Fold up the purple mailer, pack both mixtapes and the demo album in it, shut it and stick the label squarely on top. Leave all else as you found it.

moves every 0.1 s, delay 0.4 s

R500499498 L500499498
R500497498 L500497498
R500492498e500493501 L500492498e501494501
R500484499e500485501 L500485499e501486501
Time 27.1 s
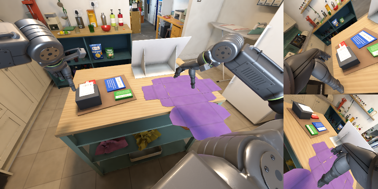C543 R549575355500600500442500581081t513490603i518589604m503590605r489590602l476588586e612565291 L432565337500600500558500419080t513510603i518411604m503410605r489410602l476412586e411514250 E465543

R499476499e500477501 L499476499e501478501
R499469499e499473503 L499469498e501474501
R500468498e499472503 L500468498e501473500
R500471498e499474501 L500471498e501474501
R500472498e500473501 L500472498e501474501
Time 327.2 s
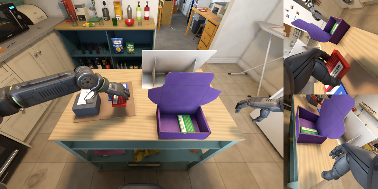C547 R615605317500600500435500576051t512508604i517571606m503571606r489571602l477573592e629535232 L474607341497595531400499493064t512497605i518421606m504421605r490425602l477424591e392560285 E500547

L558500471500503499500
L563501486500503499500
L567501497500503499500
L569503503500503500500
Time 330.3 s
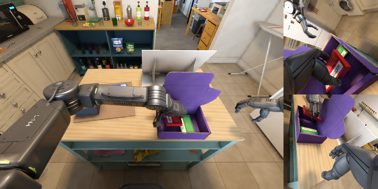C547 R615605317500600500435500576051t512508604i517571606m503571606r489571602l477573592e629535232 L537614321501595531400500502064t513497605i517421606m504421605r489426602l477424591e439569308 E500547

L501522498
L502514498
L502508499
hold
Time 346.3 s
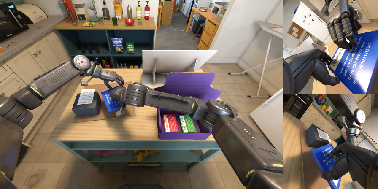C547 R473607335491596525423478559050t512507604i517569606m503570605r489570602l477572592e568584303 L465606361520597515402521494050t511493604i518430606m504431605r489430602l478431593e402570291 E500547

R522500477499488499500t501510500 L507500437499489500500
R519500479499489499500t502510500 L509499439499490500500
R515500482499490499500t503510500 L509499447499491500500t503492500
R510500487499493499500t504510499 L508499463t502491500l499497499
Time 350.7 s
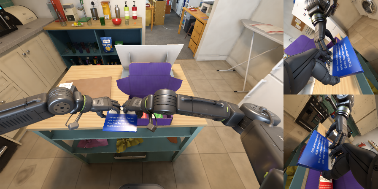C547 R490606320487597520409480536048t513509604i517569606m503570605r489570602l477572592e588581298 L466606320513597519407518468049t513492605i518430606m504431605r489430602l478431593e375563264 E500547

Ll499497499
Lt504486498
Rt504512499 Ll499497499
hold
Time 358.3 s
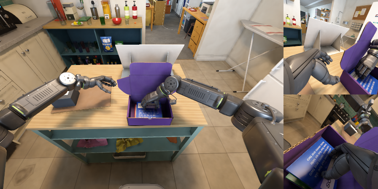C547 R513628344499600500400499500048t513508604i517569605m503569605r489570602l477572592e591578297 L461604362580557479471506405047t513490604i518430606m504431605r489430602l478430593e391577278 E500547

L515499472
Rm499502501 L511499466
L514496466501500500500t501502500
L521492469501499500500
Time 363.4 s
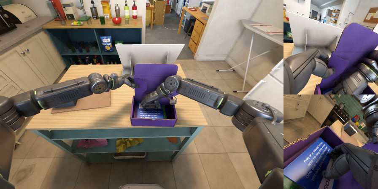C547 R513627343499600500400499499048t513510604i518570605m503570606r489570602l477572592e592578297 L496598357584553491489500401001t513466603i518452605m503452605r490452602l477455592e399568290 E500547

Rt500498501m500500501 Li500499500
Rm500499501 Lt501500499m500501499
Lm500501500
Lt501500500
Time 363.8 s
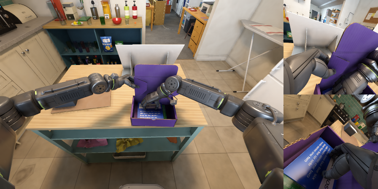C547 R513628343499600500400499499048t512510604i518570605m503571605r489570602l477572592e592578297 L496598357584553491489500401004t512469604i518452605m503453605r490451602l477455592e399568290 E500547

Rm501499500 Lt501495499i500501500
Rt501497500 Lt502490497i499504499m500502499
Rm501498500 Lt502488497m500503499
Lt502492498
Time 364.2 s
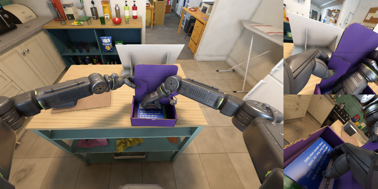C547 R513628344499600500400499500048t512510605i518570605m503571605r489570602l477572592e592578297 L496598357584553491489500401007t512471604i518451605m503452605r490451602l477455592e399568290 E500547

Lt501499500i500501500m500502499
hold
Rm500498501 L502500499m500501500
L503500498t500498500i500500499m500500501
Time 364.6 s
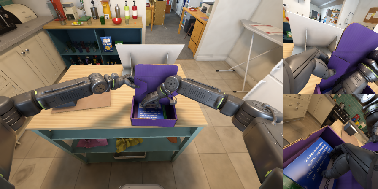C547 R513628344500600500400500500048t513510605i518570605m504571605r489570602l477572592e592578297 L496598357584553491489500401004t513469604i517452605m503452605r490451602l477455592e399568290 E500547

Rt500497500m500497501 L504500497500501501500t500499499i500499499m500499500r500499500l500499500
L507500496t500500499i500498500m500498500r500498500l500498500
L508500495500502500500t500501499i500498500m500498499r500497500l500497500
L510500494500502500500t501502500i500498501m500498500r500496500l500496500
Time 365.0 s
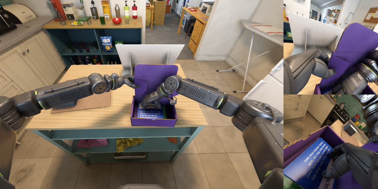C547 R513628344500600500400500500048t513510604i518570605m504571605r489570602l477572592e592578297 L496598357584553491489500401005t513470604i517452605m503452605r490451602l477455592e399568290 E500547

L510500493500503500500t501509500i500491500m500490499r500491500l499488500
L509500493t501516501i500484500m501487499r500490500l500480499
L505500493500503500500t501523500i500478499m501482498r500485500l503477499
L499500495t501521499i500485499m501486499r500488500l502485499
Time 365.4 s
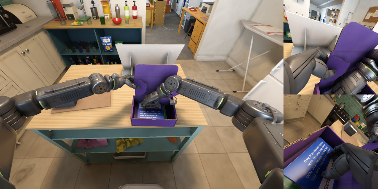C547 R513628344499600500400499499048t512509604i518570605m503570605r489570602l477572592e592578297 L497598357584553490488501401009t512471604i517449605m503449606r490449602l477453592e400568291 E500547

L495500496501503500500t501516498i500496500m500493500l501495500
L493500496500503500500t500506499m500499501l499499500
L491501497500503500500t500496501m500502501
L489503498500504500500t499492501i500502500
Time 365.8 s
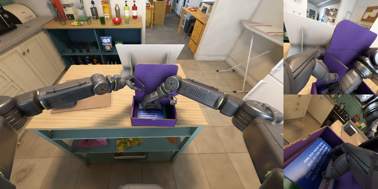C547 R513628344499600500400499499048t512509604i518570605m503570605r489570602l477572592e592578297 L499598355584553488485501401038t513486605i517434605m503436605r490438602l476434592e400568291 E500547

R503500498 L487504500500504500500i500501500m500501500e495502495
R503490495 L486506501500505500500t500495500
R502473490 L483505502500505500500
R501454484t500501500m500500499 L478504501500504500500
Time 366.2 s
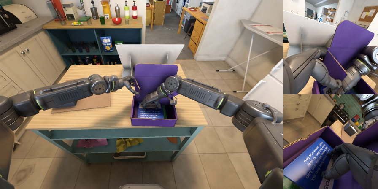C547 R513628344499600500400499499048t512509604i518570605m503570605r489570602l477572592e592578297 L497598353583553485482501402057t513499603i517429605m504429605r489430602l477428591e398567290 E500547

R505447480499502501500t500502500m500501499 L470500499501504501500
R514453482496506502500 L463496497502503502500
R525466487493510505500m500501500e525487485 L464495492503505505500
R536480493489514508500m500501500e530491478 L474497483506507509500
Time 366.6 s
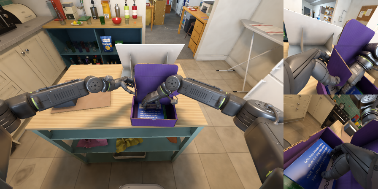C547 R513625342499600500400499500049t513507604i518570605m504568606r489570602l477572592e593576296 L492600353582553481477501403048t513492604i517430605m504431605r489430602l477428591e396569287 E500547

R543489498488517510500e531497473 L485500475508510513500
R547494500487518511500e530501470 L493502469510512516500
R548496500487519511500e528501469 L496502467511514517500
R548496499487519510500 L497503466511514518500
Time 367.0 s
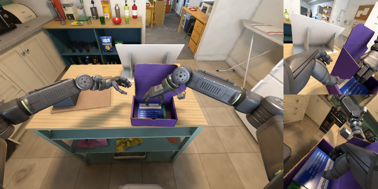C547 R517609337497600497400498505048t513509604i518570605m504569605r489570602l477572592e600571294 L481599353580555478473502404048t513491604i517430605m504431605r489430602l477428591e392571282 E500547

R547496499487519510500 L498503467511514518500
R546496499487518510500 L500504468511514518500
R546496500487518510500 L508504472511514518500
R545497501487518510500 L519504478511514518500
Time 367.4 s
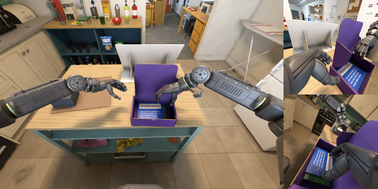C547 R531606336484598485404488525048t513509604i518570605m504570605r489570602l477572592e610570284 L476601344567570476461506408048t513491604i517430605m504431605r489430602l477428591e387567277 E500547

R541498504487518510500 L531503485511514517500
R534499509487519511500 L538503489511514517500e527492535
R527500514487519511500 L542503491511514517500e534493539
R521501517487519510500 L543503492511514518500e538492540
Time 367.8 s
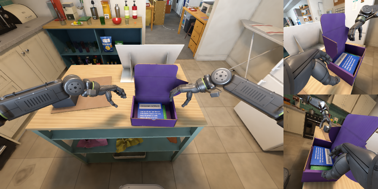C547 R546605336468592476414483548048t513509604i518570605m504570605r489570602l477572592e618569273 L475603334547585477445508417048t513491604i517430605m504431605r489430602l477428591e385564275 E500547

R518501519487518510500 L543503491511514518500e542492539
R517501519487518510500 L543503491511514517500
R517501519488518510500 L542506494511514517500
R518501519488519510500 L539510499512513517500
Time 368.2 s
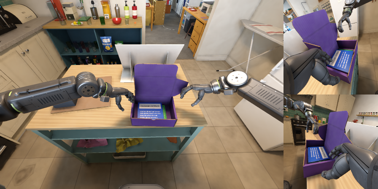C547 R558604339452583471429482568048t513509604i518570605m504570605r489570602l477572592e622569267 L486604330526595482431505428048t513491604i517430605m504431605r490430602l477428591e392561285 E500547

R516501521488519510500 L535516507512513517500
R512501524488518510500e495502508 L530523517511513517500
R503501532489516509500 L523533525509511514500
R492502544491514507500 L516542531507508510500
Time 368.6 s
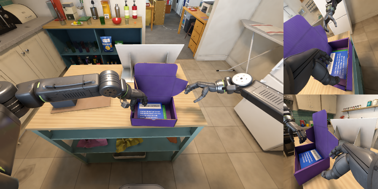C547 R563604345436571471446486583048t513509604i518570605m504570605r489570602l477572592e621570268 L500606328503600492420498440048t513491604i517430605m503431605r489430602l477428591e406559298 E500547

R478502547493511506500 L508545529505505505500
R464501539495508504500 L502541523
R459500525497505502500 L499531515e509515500
R463499512 L499521507e506509500
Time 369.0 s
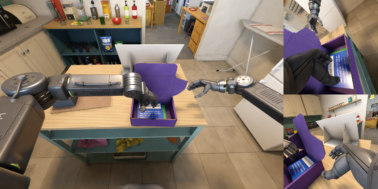C547 R567605354423559476466493594048t513509604i518570605m504570605r489570602l477572592e619571270 L510613333483599505413488451048t513491604i517430605m503431605r490430602l477428591e423559306 E500547

R474499503 L499512502
R486500501 Li500497501
Li501495501
Li501494502
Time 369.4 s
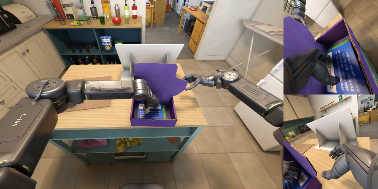C547 R560605366418553480475499597048t513509604i518570605m504570605r489570602l477572592e611574280 L512625341479597509412485455048t513491604i517430605m503431605r490430602l477428591e430565307 E500547

Li502492502
Li502491502
Li502490502
Li502489502
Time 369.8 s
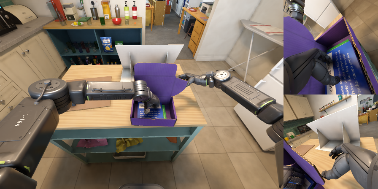C547 R552605369417553481477499597048t513509604i518570605m504570605r489570602l477572592e609575283 L513627343481598511412488455045t513491604i517435604m503431605r490430602l477428591e430565308 E500547

L495511500i502488501
Li502487501
R499500501 Li501486500
R499500502 Li501486500
Li501485500
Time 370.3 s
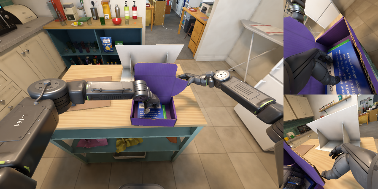C547 R552605370417553481477499597048t513509604i518570605m504570605r489570602l477572592e610575284 L513627343482598511411488455045t513491604i518435605m503431605r490430602l477428591e430565308 E500547

Li502484500
hold
Li502483500
hold
R500501501 Li502482500
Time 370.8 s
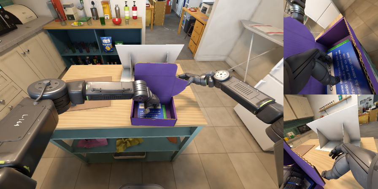C547 R552605370417553481477499597048t513509604i518570605m504570605r489570602l477572592e609575284 L513627343482598511411488455046t513491604i517434605m503431605r490430602l477428591e430565308 E500547

R500501501499500500500
R501502499 Li502481499
R502501490501500500500
R502500480504500500500 Li501480499
R499499470507500500500
R495498466508500500500e523495469
R488497466506500500500 Li502479498
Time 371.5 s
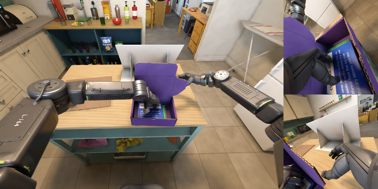C547 R552605370418553481477500597048t513509604i518570605m504570605r489570602l477572592e609575284 L513627344482598511411489455046t513491604i518433605m503431605r490430602l477428591e430565308 E500547

R481495469504500500500
R474491475501501501500t503494500 Li502478497
R471488482500503501500
R472488489500505501500t505493500 Li502477497
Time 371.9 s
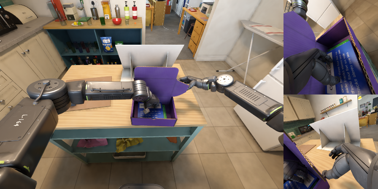C547 R552605362418555485477493597045t511512604i518570605m504570605r489570602l477572592e615575276 L513627343482598511411489455047t513491604i517433606m503431605r490430602l477428591e430565308 E500547

R476489495500505501500
R484493499t505497501 Li502477497
hold
hold
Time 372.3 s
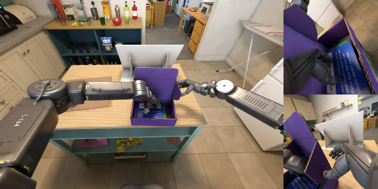C547 R545603353417555488479490597046t510511604i518570605m504570605r489570602l477572592e620572271 L513627344482598511411488455047t513491604i518433605m503431605r490430602l477428591e430565308 E500547

Rt501507500i500497500m500499500r500496500l500496500
R500500500500501500500t500517499i500492500m500496500r501500500l500500501 Li503487499
Rt501529495i499486499m500493499r500495500l500495500 Li503489499
Rt502530494i499484498m500493499 Li503490500
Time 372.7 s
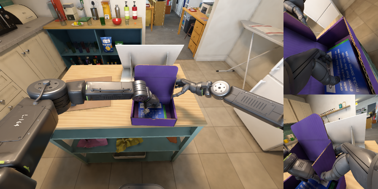C547 R539600352417555491483490598052t513505604i518570605m504570605r489570602l477572592e620569271 L513627344482598511411489455050t513491604i517427605m503431605r490430602l477428591e430565308 E500547

R500501501t501512498i500491499m500497500 Li503492500
Rt500502500i500490499m500494500r500492500l500493500 Li503493501
Rt500494501i500493499m500496500r500490500l500491500 L498512500498499504500i503495500
R498501501t500499500i500488498m500495499 Li503496500
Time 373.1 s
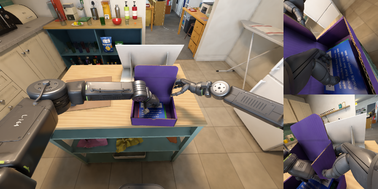C547 R539600352417554492484490598038t513516604i518567605m504567605r490568602l477570592e620569271 L513627344482598511411489455052t513491604i517423604m503431605r490430602l477428591e430566308 E500547

R495500501500502500500t502511497i500484496m500494499r500496500 Li504497500
R489499502499504500500t503524491i499481494m500492498r501496499 L497512500i504498500
R483498503499506501500t504528488i499482494m500493498r501495499 Li504498501
R481497504500505501500t504526487i499483493m500494497r500495498 Li503499501
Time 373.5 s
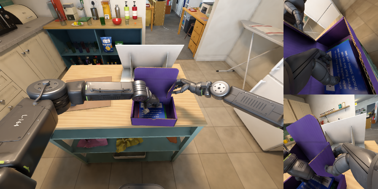C547 R539600352416554492484490598023t513525603i518561605m504561605r489560602l477561592e620569272 L513627344483598511411489455051t513491604i517424606m503431605r490430602l477428591e430566308 E500547

R484496505t503518490i500486494r500497499 Li503499501
R486497506t504521489i500480492m500491498r500496499l500498500e494490513
R487497507500500500500i501479491m500491498l500494500e494493512 Li504495500
R489497506t505521489m500491498l500494500e495496509
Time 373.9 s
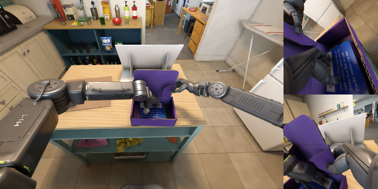C547 R537600352416554494487490599009t513532601i517553603m504555603r490555602l477557592e619567273 L513627344482598511412489455050t513491604i517426605m503431605r490430602l477428591e430565308 E500547

R491498503t505524486i500478490m501491497r500498500l500494500e496501506 Li504491500
Rr500498500l500496500 Li504489501
Li505487501
Rt505525486r500497499 Li505486501
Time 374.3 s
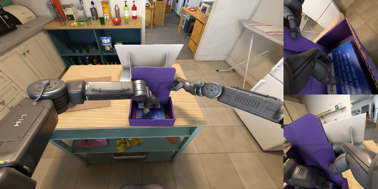C547 R533599354416554497491490599001t512536600i517549603m503550603r490550601l477555592e617564276 L512627344481598511412489454046t513491604i517434606m503431605r490430602l477428591e429565308 E500547

Li505484500
Li505483500
Li506482500
Rm500491496r500497499 Li506482500
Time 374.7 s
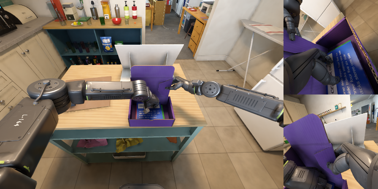C547 R532599355416554498491490599001t512535601i516548604m504548603r490548601l477549592e617564276 L512627344481597511412488454045t513491604i517436605m503431605r490430602l477428591e429565308 E500547

Li506481500
Li506480500
Li506479500
Li506478499
hold
Li506480498
Rt506525487m500490495r501497499 Li505482499
R495499500 L497510499i504485499
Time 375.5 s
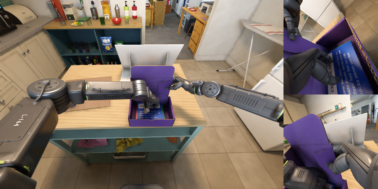C547 R532599355416554498491490599000t512535601i516548604m504548603r489548601l477549592e617564276 L512627344481598511412488454046t513491604i518433605m503431605r490430602l477428591e429565308 E500547

R496499501 L497509499i503487499
R497499504 L498508503i503488499
R498499508 L499506507i503489499
R498499514 L499506514i502490499
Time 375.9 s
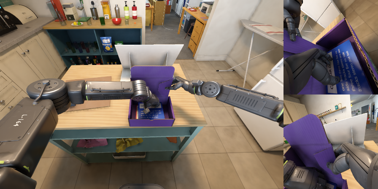C547 R532599355416554498491490599000t512535601i516548603m504548603r489548601l477549592e617564277 L512627344481598511412488454050t513491604i519426605m503431605r490430602l477428591e429565308 E500547

R498499518 L498506518i501490499
R498499516m500490494r500496498 L498506516i501491499
R498499511t505527485i500477489m500487493l500497500 L497506511i500493499l499500500
Li499494499
